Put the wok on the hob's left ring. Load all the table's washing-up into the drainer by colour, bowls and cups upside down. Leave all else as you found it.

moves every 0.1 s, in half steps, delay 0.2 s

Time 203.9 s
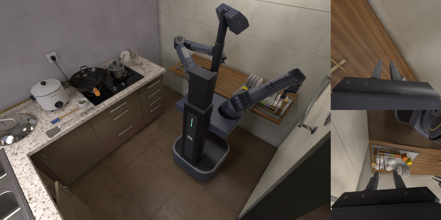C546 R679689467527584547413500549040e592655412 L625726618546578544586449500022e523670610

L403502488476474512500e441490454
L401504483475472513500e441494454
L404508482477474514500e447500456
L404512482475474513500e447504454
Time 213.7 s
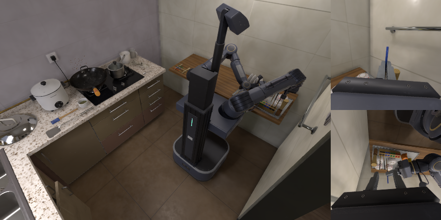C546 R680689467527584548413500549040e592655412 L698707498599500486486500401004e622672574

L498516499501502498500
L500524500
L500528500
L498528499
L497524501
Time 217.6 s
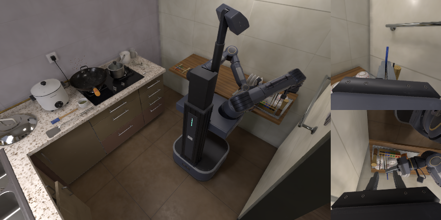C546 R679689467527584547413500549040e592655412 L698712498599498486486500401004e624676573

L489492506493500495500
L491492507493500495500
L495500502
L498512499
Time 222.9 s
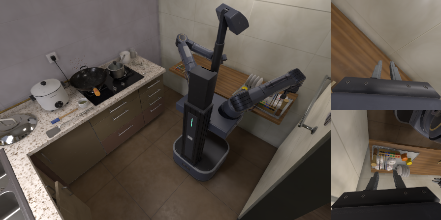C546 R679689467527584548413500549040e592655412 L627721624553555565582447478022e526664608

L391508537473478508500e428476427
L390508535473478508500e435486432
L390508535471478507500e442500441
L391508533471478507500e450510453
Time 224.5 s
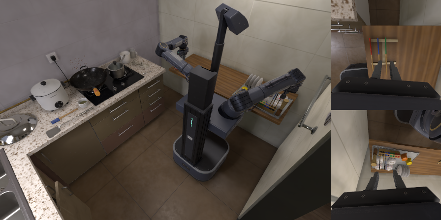C546 R679689467527584548413500549040e592655412 L535736653505599512575489566022e489670582

L491552501492494503500e501528518
L501526498
hold
hold
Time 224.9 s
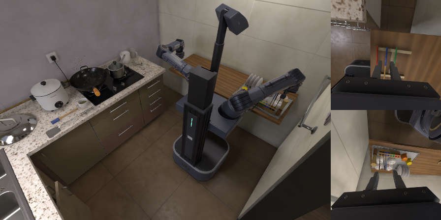C546 R679689467527584547413500549040e592655412 L528750655500600500569500573022e489677588

L500498500
L500500500
L503512499
L505524498500498500500
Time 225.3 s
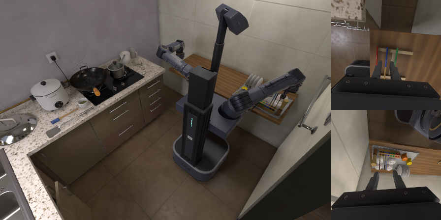C546 R679689467527584547413500549040e592655412 L528751655500600500569500573022e489678589

L504532500
L503532499
L501530498
L501522498
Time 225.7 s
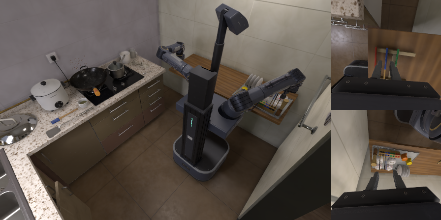C546 R679689467527584547413500549040e592655412 L528757655500600500568500573022e489680590

L501512498
hold
L500500500
L500498500502500501478
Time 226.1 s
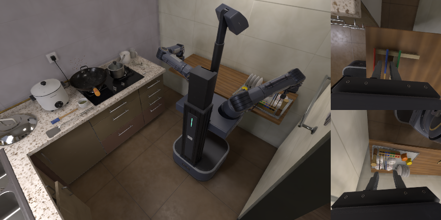C546 R679689467527584547413500549040e592655412 L528761655500600500568500573022e489682591

hold
hold
hold
hold
hold
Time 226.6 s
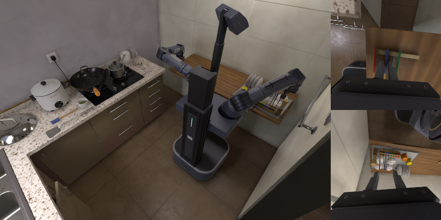C546 R679689467527584547413500549040e592655412 L528761655500600501568500573005e489682590

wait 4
L503500497
hold
hold
hold
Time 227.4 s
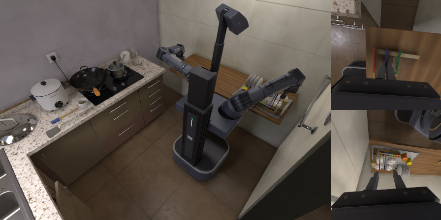C546 R679689467527584547413500549040e592655412 L528761655500600501568500573004e489682590

L501470498501502498500
L504438500503504497500e498474484
L516414498507512494500e495468476
L531404493513520490500
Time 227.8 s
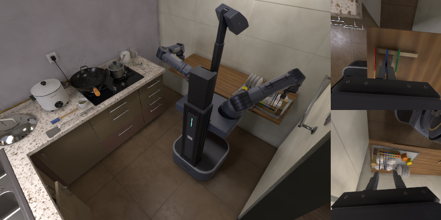C546 R679689467527584547413500549040e592655412 L528757655500600501569499573004e489681590

L549404486515524489500
L567414480515526489500
L583426476516526487500
L594438472516526487500e503484488
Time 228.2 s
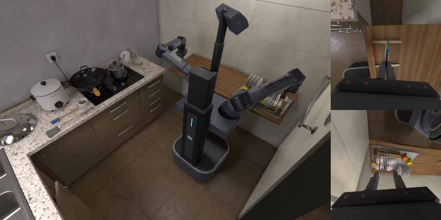C546 R679689467527584547413500549040e592655412 L536737653508599510578487561004e488672583

L601450470516524487500e503492497
L607460466516526487500e507494505
L609468467516526487500e510496513
L607472466516524487500e514498519
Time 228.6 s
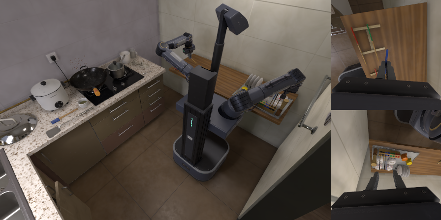C546 R679689467527584547413500549040e592655412 L557724646520596520587473542004e489667581

L610476465518526488500
L612482464518526488500
L612486464516526487500
L610486463516526487500
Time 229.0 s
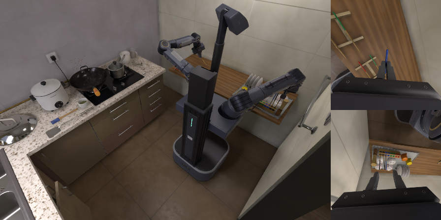C546 R679689467527584547413500549040e592655412 L581719639533591527590461521004e493666584

L611486462517526485500
L609488461517526485500e545498543
L608488458516526487500e551498545
L610488455518526488500e560494544
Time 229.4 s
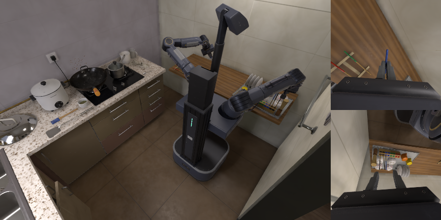C546 R679689467527584547413500549040e592655412 L605716630547583530587452498004e501664592

L605486450518526488500e563492537
L604486443516526487500e565492536
L599486439516526487500e569494533
L594486435516524487500e569496531
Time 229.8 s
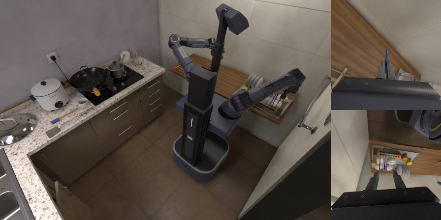C546 R679689467527584547413500549040e592655412 L628713620560575530580446475004e514662601

L590486429519524486500e573498528
L583486424521524485500e574500524
L576486421524524484500e574506524
L569486418525522482500e577514523
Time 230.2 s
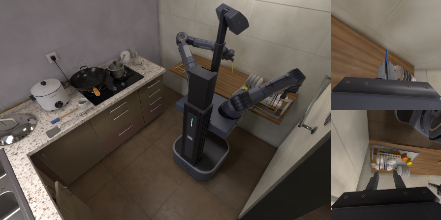C546 R679689467527584547413500549040e592655412 L646711607570566527570443456004e529661608

L562486413525522480500e580520522
L553486409525520480500e583524519
L545486402528522479500
L538486399528522479500
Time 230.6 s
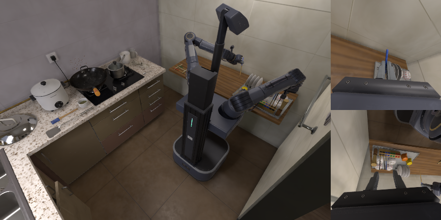C546 R679689467527584547413500549040e592655412 L663708587584549524551446433004e546664613

L527486399527520481500
L521488396527520481500
L520488394527522481500
L521490392525522480500
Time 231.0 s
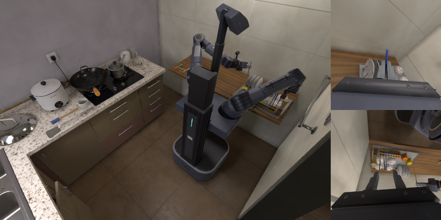C546 R679689467527584547413500549040e592655412 L670706568592534520534454418004e566668614

L520490394525522480500
L522492394527522481500
L525494398527520481500
L529496397525520480500
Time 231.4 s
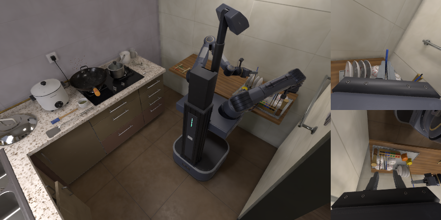C546 R679689467527584547413500549040e592655412 L675703542599515507512470405004e587670608

L534500397525522480500
L539502401525522482500
L544506410519516486500
L545510423512508492500
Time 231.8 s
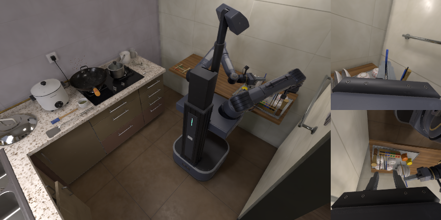C546 R680689467527584547413500549040e592655412 L682703519600500493494489401004e606673596

L542512441
L533510462
L519506480
hold
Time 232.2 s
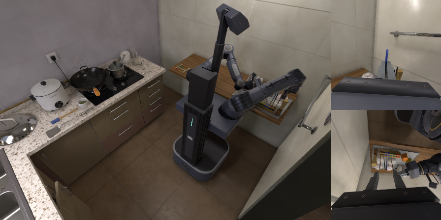C546 R680689467527584547413500549040e592655412 L692705504599496488488497401004e619678583

hold
hold
hold
hold
L497498503
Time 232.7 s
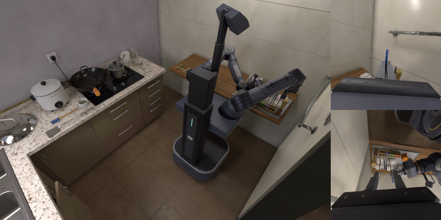C546 R680689467527584548413500549040e592655412 L693706502599496488488497401004e621679580

hold
hold
hold
L497506501
L497516501501502498500
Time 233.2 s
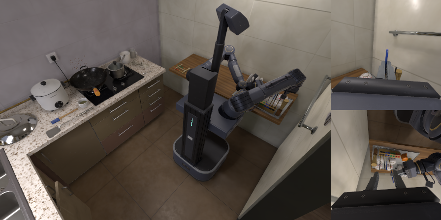C546 R680689467527584548413500549040e592655412 L693706502599496488488497401004e621679580

L497524501
L499526502
L499524502
L498520499
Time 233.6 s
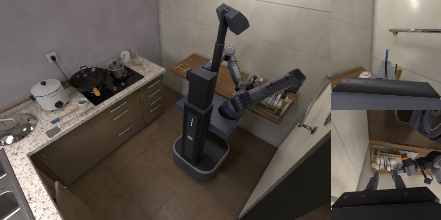C546 R680689467527584548413500549040e592655412 L693710502599495487487497401004e622681581

L497516501
L497512501
L497506501
hold
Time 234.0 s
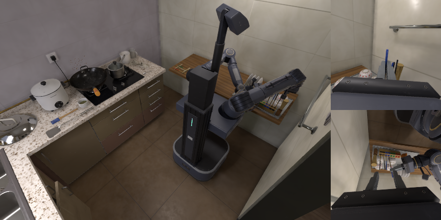C546 R680689467527584548413500549040e592655412 L693714503599495487487497401004e623685580

hold
hold
L501514498502500501500
L502530496503500503500e509510489
L502538494503500503500e512516488
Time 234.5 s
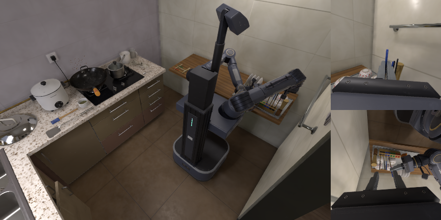C546 R680689467527584548413500549040e592655412 L693715503599495487487497401004e623685580

L502536494503498503500e512518488
L502530496503498503500e509514489
L501524498501500503510
L500512500
